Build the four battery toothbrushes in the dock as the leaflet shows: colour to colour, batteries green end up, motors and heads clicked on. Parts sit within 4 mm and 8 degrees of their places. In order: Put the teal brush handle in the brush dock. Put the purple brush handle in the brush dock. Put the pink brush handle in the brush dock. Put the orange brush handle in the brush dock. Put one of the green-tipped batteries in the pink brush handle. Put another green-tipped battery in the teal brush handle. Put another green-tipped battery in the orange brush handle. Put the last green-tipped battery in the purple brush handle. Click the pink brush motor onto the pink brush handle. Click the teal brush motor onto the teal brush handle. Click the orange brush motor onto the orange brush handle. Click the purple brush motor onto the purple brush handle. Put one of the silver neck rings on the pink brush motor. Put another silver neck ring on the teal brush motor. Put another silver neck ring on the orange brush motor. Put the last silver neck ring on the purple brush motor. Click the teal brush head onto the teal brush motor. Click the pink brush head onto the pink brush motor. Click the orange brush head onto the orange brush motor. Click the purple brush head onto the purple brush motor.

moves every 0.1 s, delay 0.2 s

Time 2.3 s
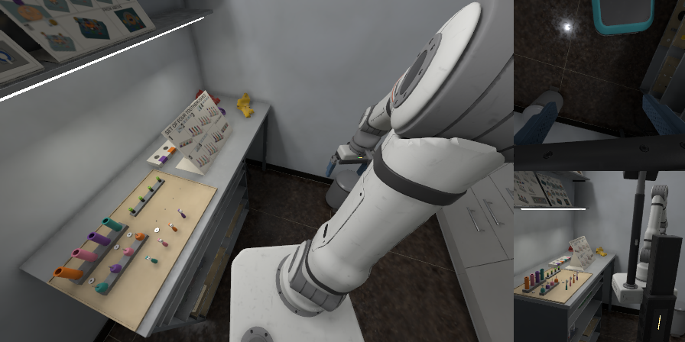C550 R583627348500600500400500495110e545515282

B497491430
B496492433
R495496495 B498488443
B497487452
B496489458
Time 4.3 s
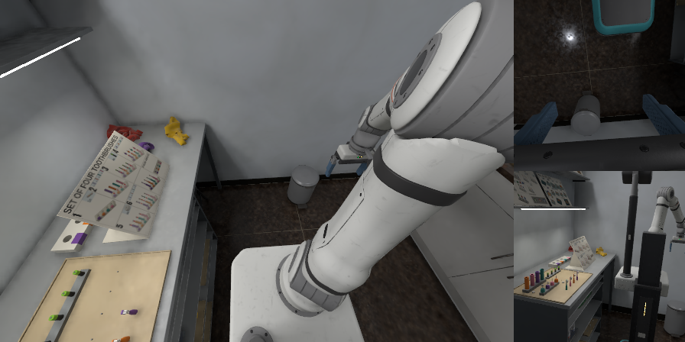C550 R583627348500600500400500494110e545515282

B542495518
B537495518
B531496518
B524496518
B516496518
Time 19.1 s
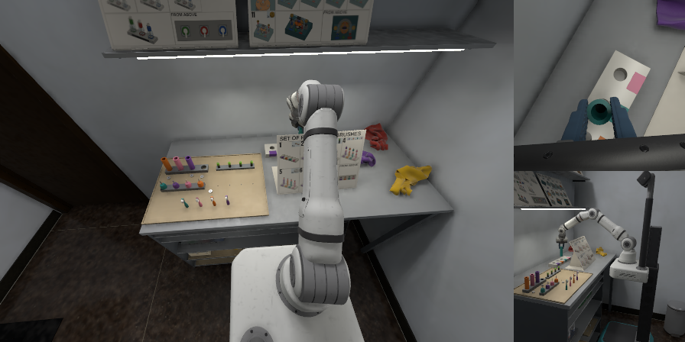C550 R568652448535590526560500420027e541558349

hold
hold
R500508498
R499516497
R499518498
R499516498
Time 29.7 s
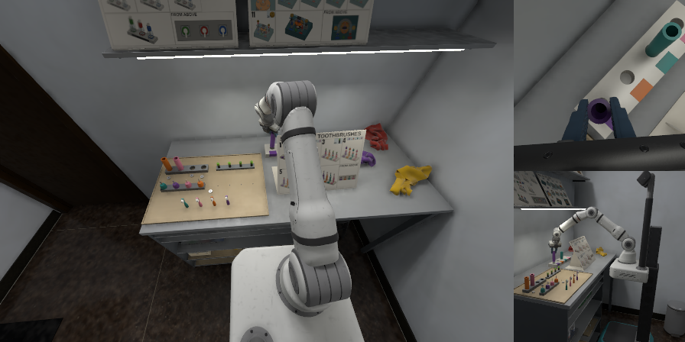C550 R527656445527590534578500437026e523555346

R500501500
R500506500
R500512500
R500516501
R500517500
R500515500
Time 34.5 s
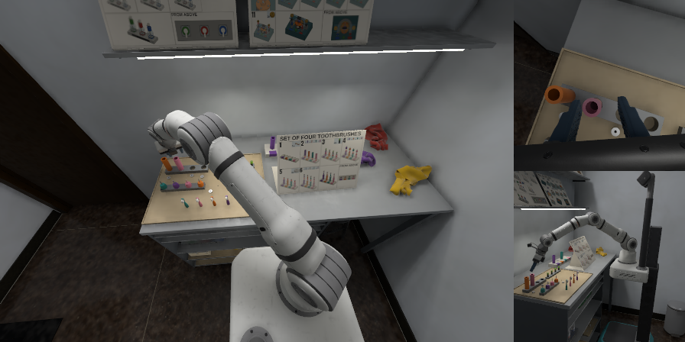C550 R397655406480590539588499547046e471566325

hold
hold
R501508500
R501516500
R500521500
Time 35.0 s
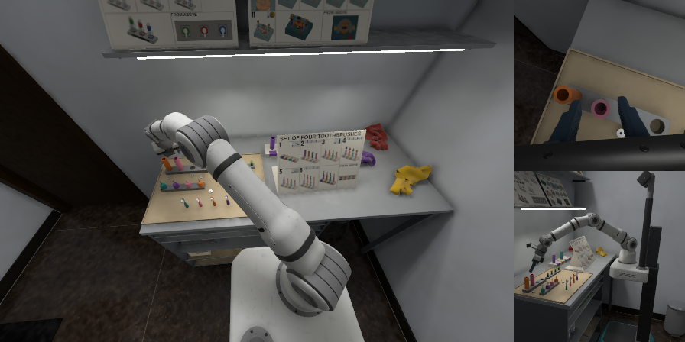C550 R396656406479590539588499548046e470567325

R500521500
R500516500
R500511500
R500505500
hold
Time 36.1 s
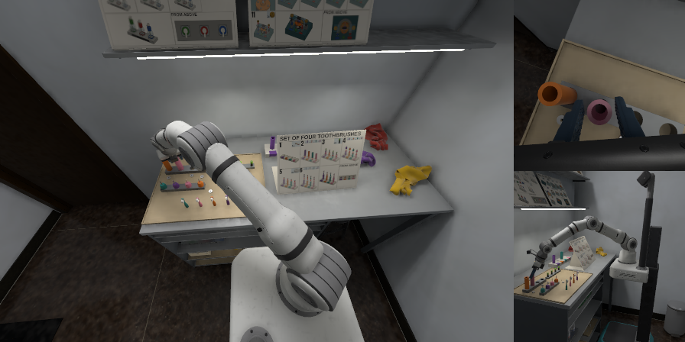C550 R396666406479590539588499548030e469571327

hold
hold
hold
R500490500
R500480500
R502473500
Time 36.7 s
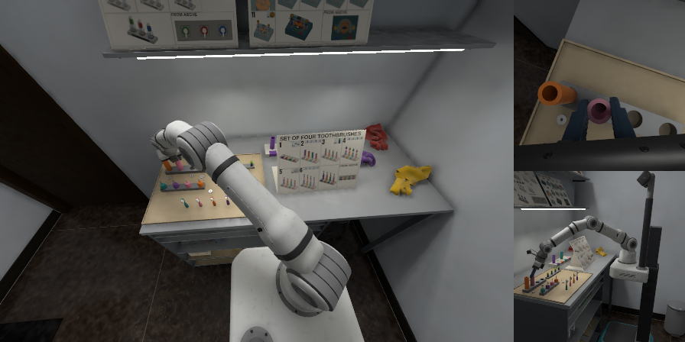C550 R396666406480590539588499548026e469571327

R507472501500501500500
R520475505500504500500
R534481509500506500500
R546488511500508500500
R551493512500510500500
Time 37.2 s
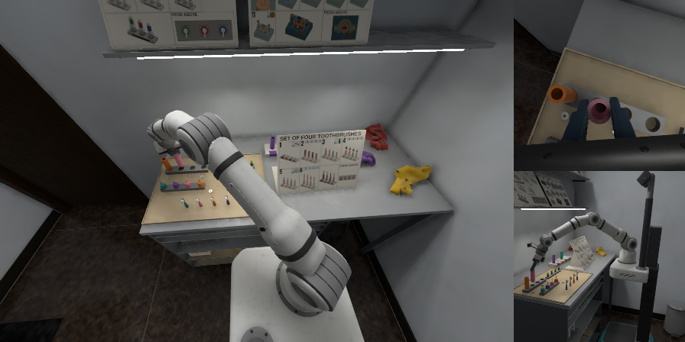C550 R402653407481590540590499544026e475560325

R554495512500511500500
R555495513500511500500
R554494513500511500500
R554494513499512499500
R554495513499512499500
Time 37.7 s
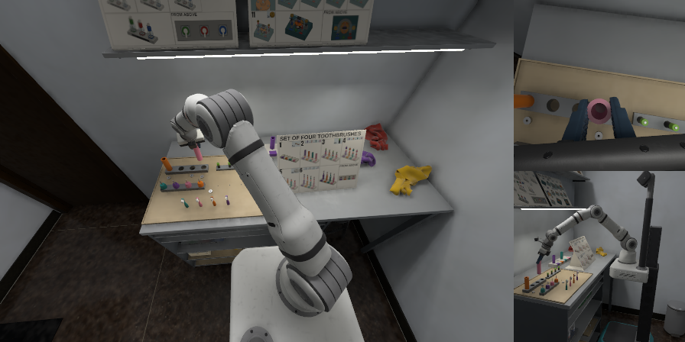C550 R430649414488590543596500527026e489549326

R554495513500512500500
R554495512500512500500
R554494512500512499500
R554495512500512499500
R554495512500512500500
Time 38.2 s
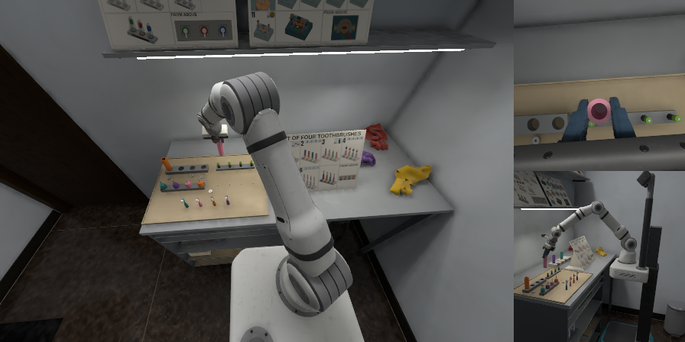C550 R460646421497590544600501505026e501543328

R554495512500512500500
R554494512500513499500
R554494512500513499500
R554495512500513500500
R555495512500513500500
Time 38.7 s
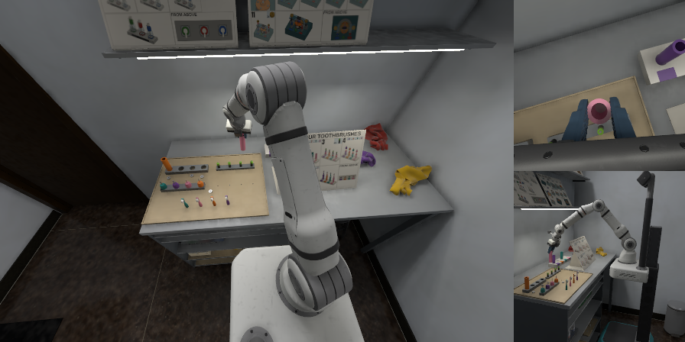C550 R490643427508590543598500481026e513540329

R555495512500512499500
R554494512500512499500
R553494512500513500500
R554495512500513500500
R554495511500512499500
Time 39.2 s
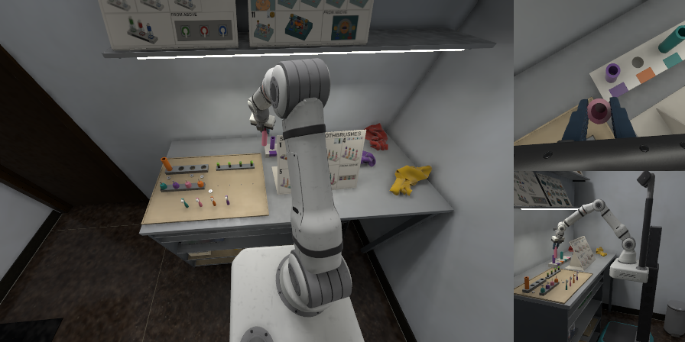C550 R520641433518590540591500459026e524540333

R554495511501512499500
R553494512501512500500
R554494512500512500500
R554495512500512499500
R554496511500511499500
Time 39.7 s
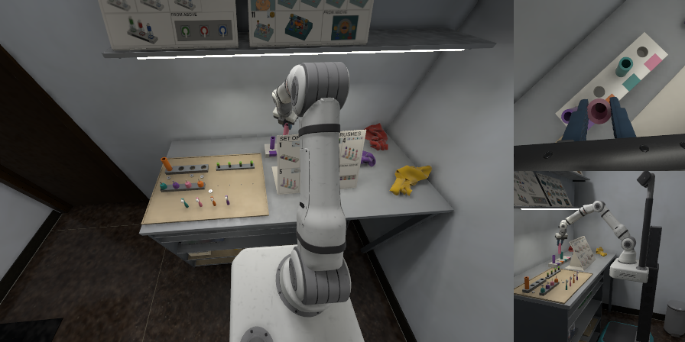C550 R549638440526590535579500439026e536543337

R553498511500511500500
R552506511500511500500
R548517510500510499500
R537530508501507499500
R524539505501505500500
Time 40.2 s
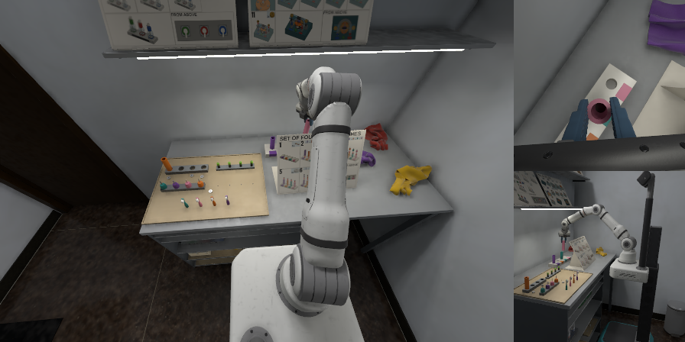C550 R578639446533590528564500424026e547553345

R512535502
R504525501
R501513500
hold
hold
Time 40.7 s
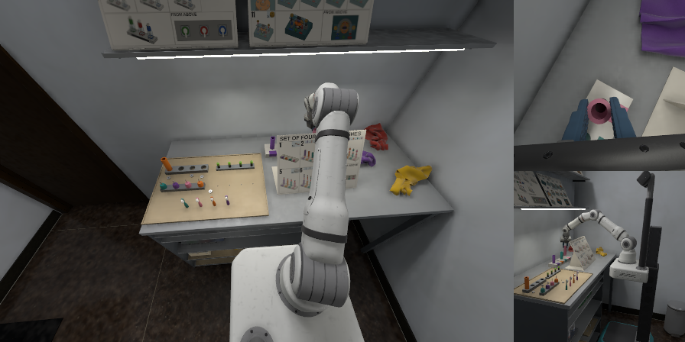C551 R588655447535590526560500420026e551562350

R499499499
R499500499
R500506499
R500512500
R500516500
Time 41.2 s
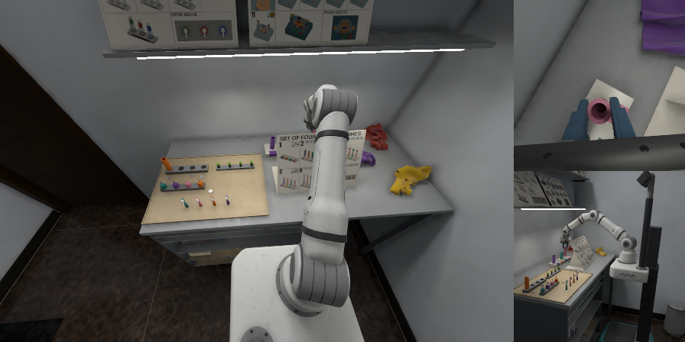C550 R588657447535590526560500420026e551562351

R500516500
R500515499
R500513499
R500507500
hold
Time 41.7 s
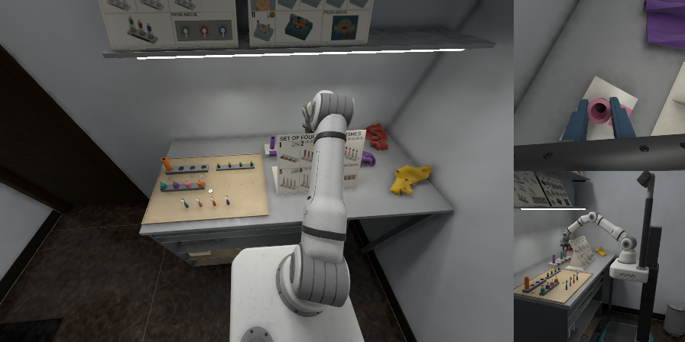C551 R588665447535590526560500420026e552566353

hold
R500500500500501500520
hold
hold
hold
hold
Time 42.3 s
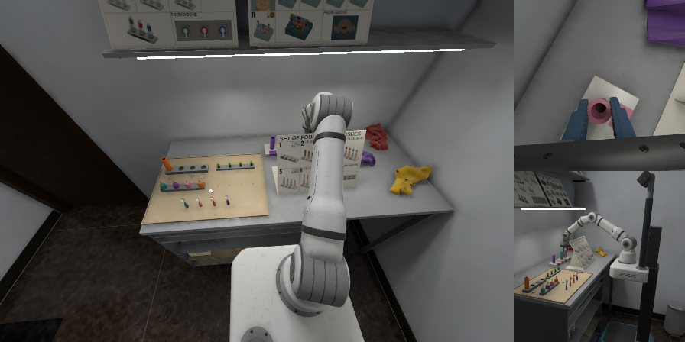C550 R588666447535590526559500419030e552567353

hold
hold
hold
R499487499
R496474499500499500500
R484466497500496500500
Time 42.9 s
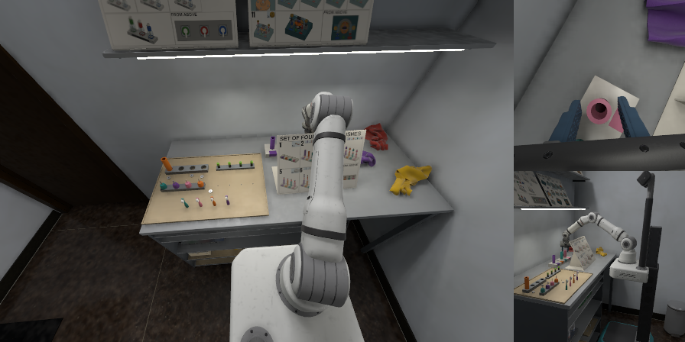C551 R588666447535590526559500419046e551566353

R472468494500494500500
R458478491500492500500
R449491489499490500500
R445499489499489500500
R444501489499489500500
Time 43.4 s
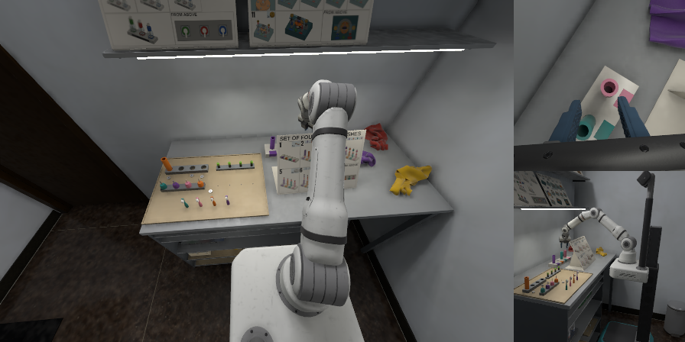C550 R573651445532590530567500426046e543553346

R445500488500488501500
R445501488500488501500
R445501488499488501500
R444501489499488500500
R444501489500488500500
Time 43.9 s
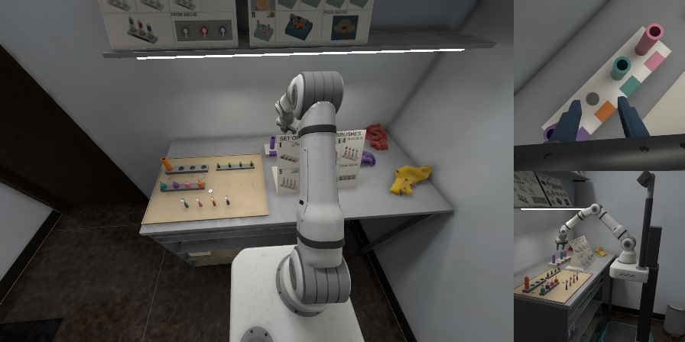C550 R542652439525590535582500442046e530547341

R444501488500488501500
R445501488499487501500
R445501488499487501500
R444501489499487501500
R444501488500487500500
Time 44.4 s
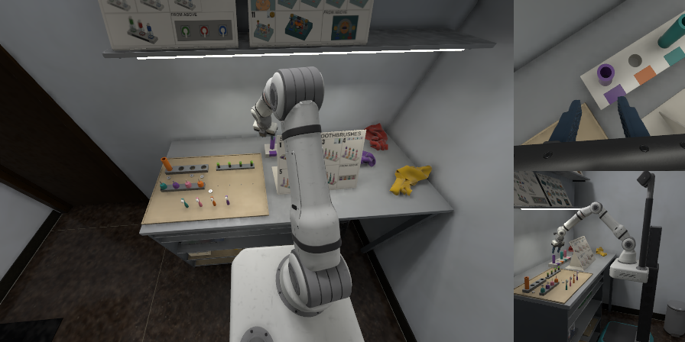C550 R512652433516591539593500463046e518544336

R445502488500488500500
R445501488499488501500
R445501488499487501500
R444501488500487500500
R444501487500488500500
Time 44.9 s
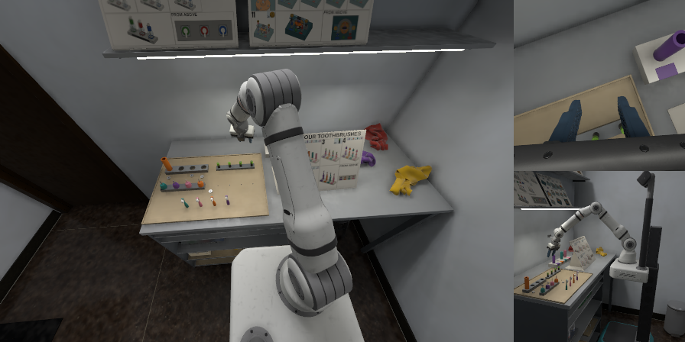C550 R481653427506591541599500486046e506545333

R444501487499488501500
R445501488499488501500
R445501488500488500500
R445501487500488500500
R445501487500489500500
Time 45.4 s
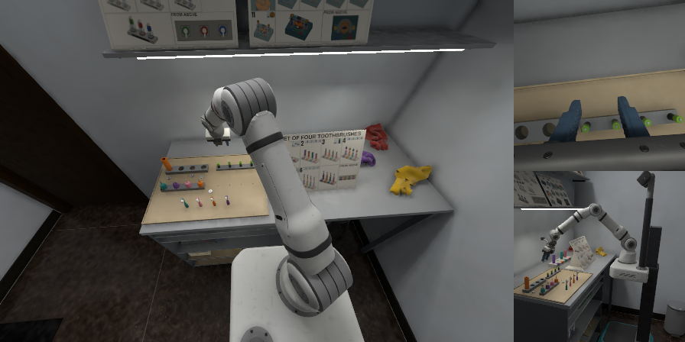C550 R451653420497591541600500509046e493550330

R445501488500489501500
R444501488499489501500
R445501488499489500500
R445501487500489500500
R445501487500490500500
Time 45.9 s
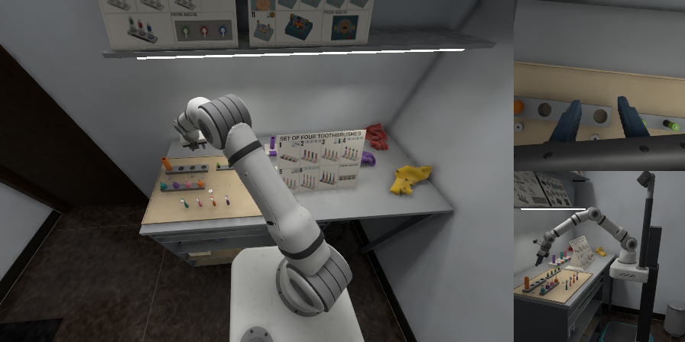C550 R420654414489592538595499530046e479559328

R445501487500490501500
R446501488500490501500
R449501488500491500500
R460501491500493500500
R473500494500495501500
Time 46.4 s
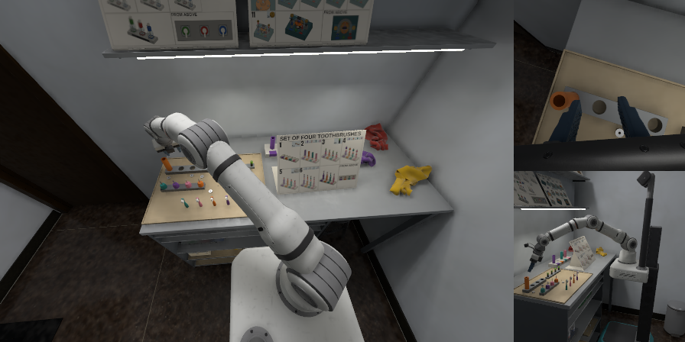C550 R390655407482592535588499547046e466576327

R487499497
hold
R500500500500500500500
hold
hold
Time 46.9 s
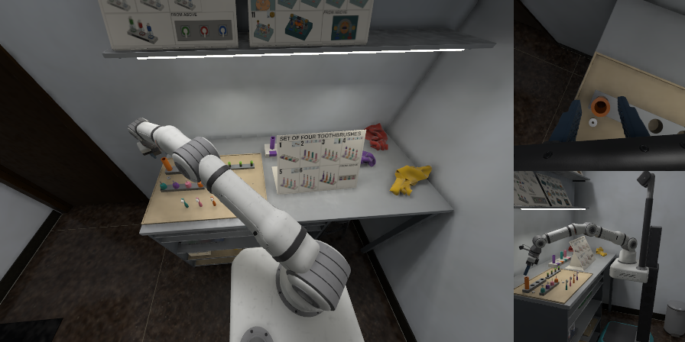C550 R380655405480592534585500552046e462583326

hold
hold
R500499500
hold
R500499500
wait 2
R500508500
R500517500
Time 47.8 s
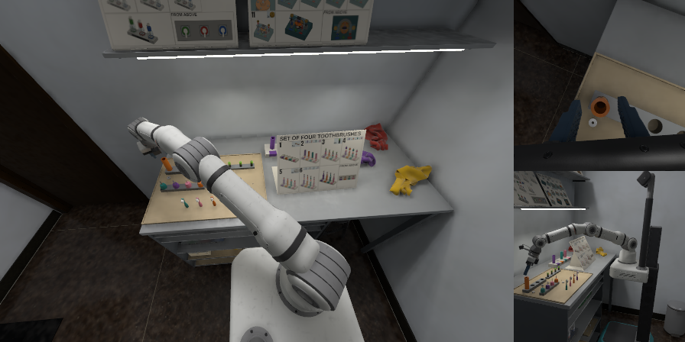C550 R380655405480592534585500552046e462583326

R500522501
R500521500
R500516500
R500511500
R500506500
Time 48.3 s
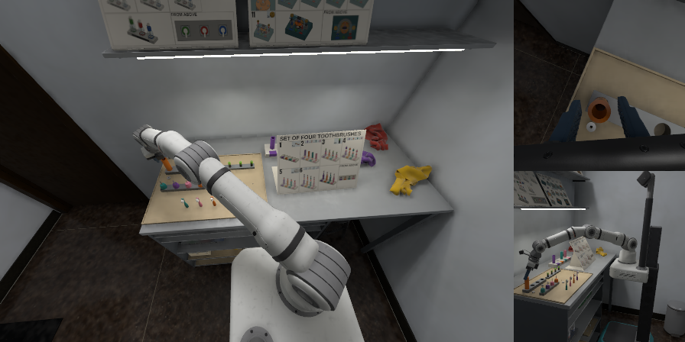C550 R380665405480592534585499553046e461588327

hold
hold
R500499499500500500460
R501500500500500500460
R500500500500500500460
R500500500500500500460
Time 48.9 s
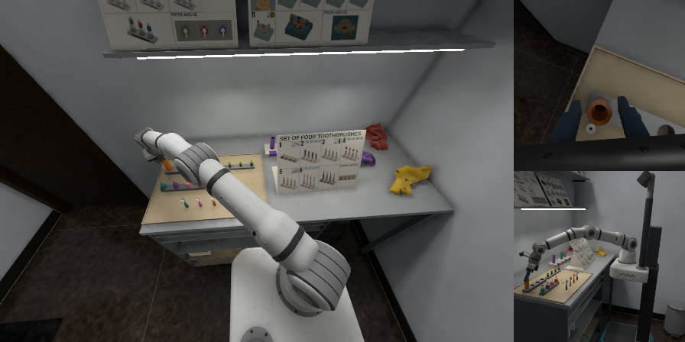C550 R380666405480592534585499553043e461588327

R500500499500500500466
hold
hold
hold
R500490500
R500480500
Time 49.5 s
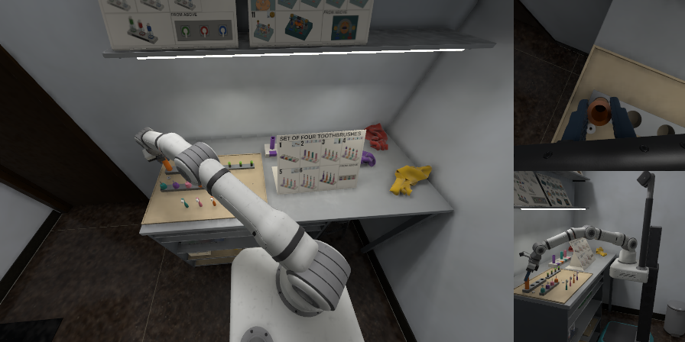C550 R380666405480592534585499552027e461588327

R503473500
R507472502500501500500
R520474506500503500500
R534480509500506500500
R545486512500508500500
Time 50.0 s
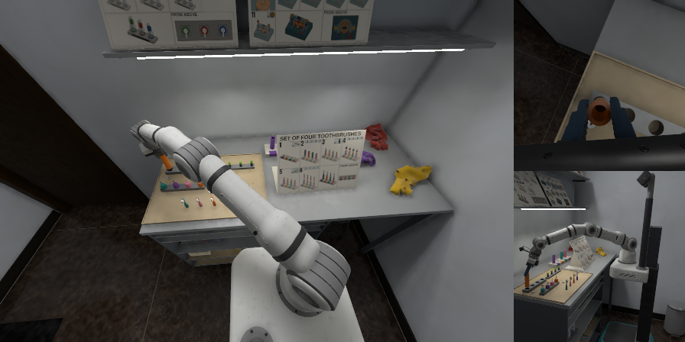C550 R383655406480592534586500551027e464579327

R551492513499509500500
R553494514499510499500
R554494514500510499500
R554494514500510500500
R554494514500511500500
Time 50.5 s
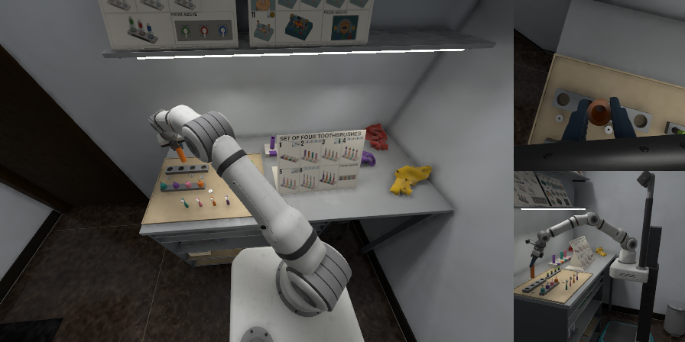C551 R408649412486592537593500537027e478561328

R554494514500511499500
R554494513500511499500
R553493514500511500500
R553493514500511500500
R554494514500511499500
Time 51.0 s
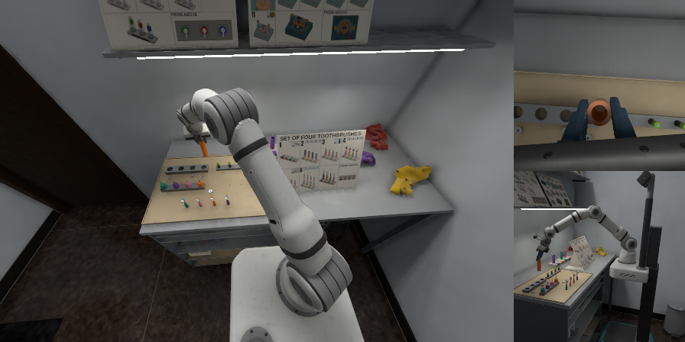C550 R438646420493592539598500518027e492550329

R554494514500511499500
R554494514500512500500
R553495513500512500500
R553494513500512499500
R554493513500512499500
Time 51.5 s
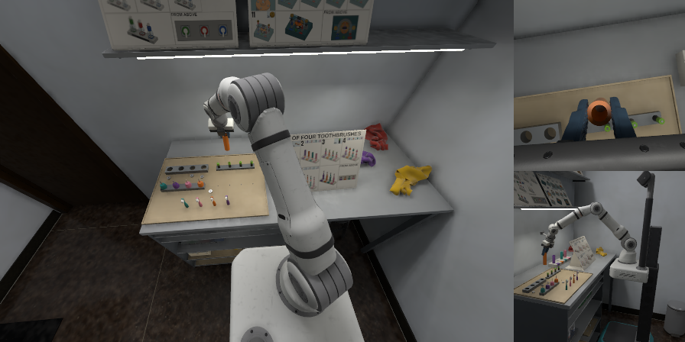C550 R468643427501592539600500496027e504544331

R554494514500512500500
R554494514500512500500
R553494513500512499500
R553494513500512499500
R554494513500512500500
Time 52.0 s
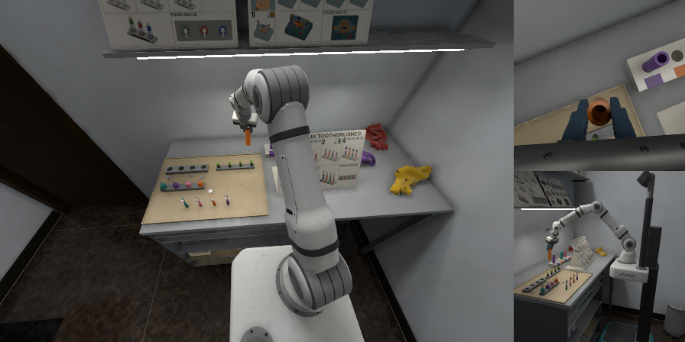C551 R497640434510592538597500474027e516543334

R554494513500512500500
R554494513500512500500
R553496513500512499500
R552506513501511499500
R548517512501510500500
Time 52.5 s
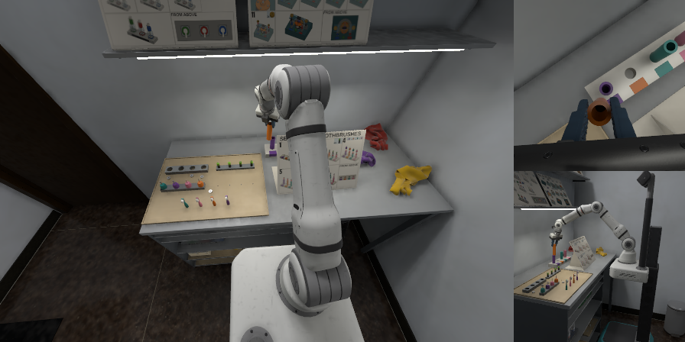C550 R527637441518592534588500453027e527545338

R537529509500508500500
R525539506500505499500
R513536503500503499500
R504525501
R501512499
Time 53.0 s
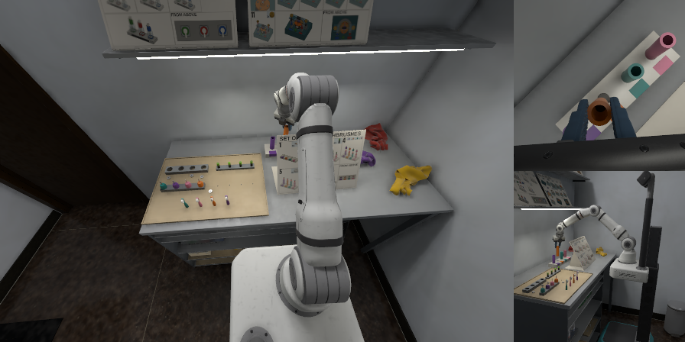C551 R547651446524592531580499440027e534554346

hold
hold
hold
hold
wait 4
R499507499
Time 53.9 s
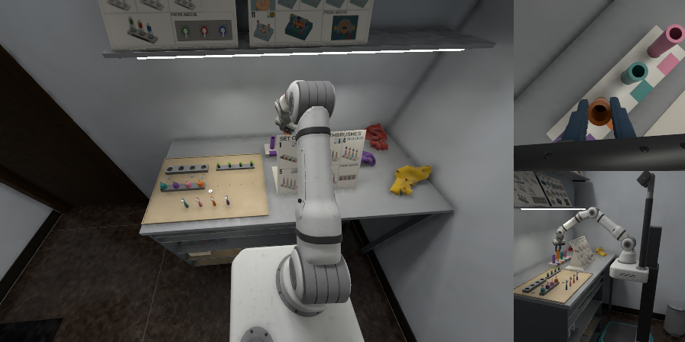C550 R548656446524592531580499440027e534555348

R499513499
R500517500
R500517500
R500515500501500500500
R500513499
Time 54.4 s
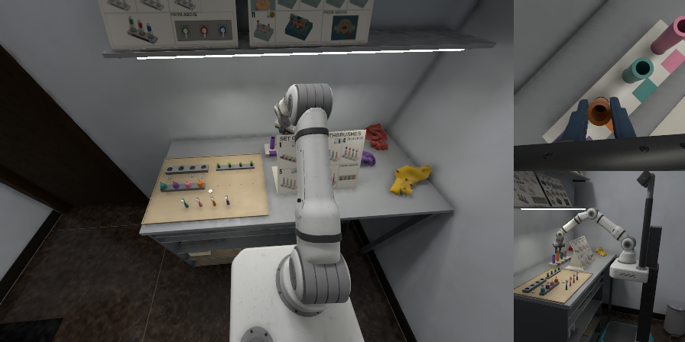C551 R547662446524592531580499440027e534558350

R500508499
hold
hold
R500500500500500500519
hold
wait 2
